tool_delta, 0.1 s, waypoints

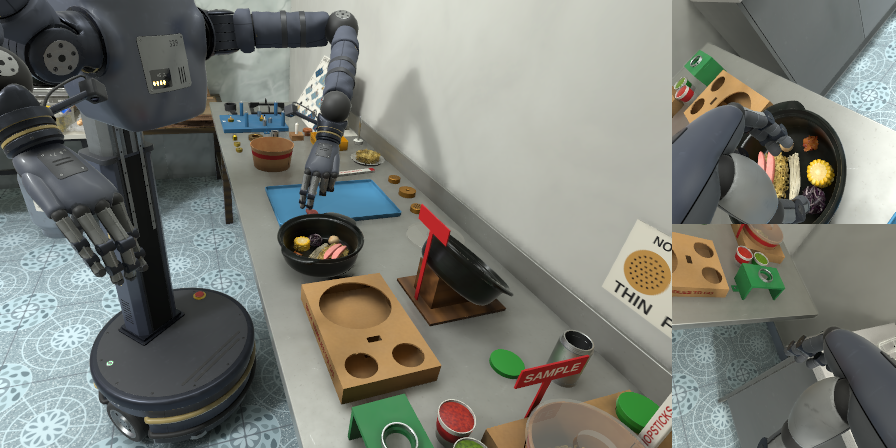R -271 318 430, 0 100 0, 88 0 -48, 96, tips 15 -12 123, 21 106 124, 4 106 125, -13 107 122, -28 104 102. L -28 447 865, -12 99 1, 10 0 99, 50, tips 15 -14 124, 24 -80 125, 6 -80 125, -9 -40 65, -22 -39 59. Base. Camera 582, 4 51 86, 100 -8 0

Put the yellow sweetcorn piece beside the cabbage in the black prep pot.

R500500501 L499517474500493501530t500516501i500485500m500485500r500500500l500500499 B500500500
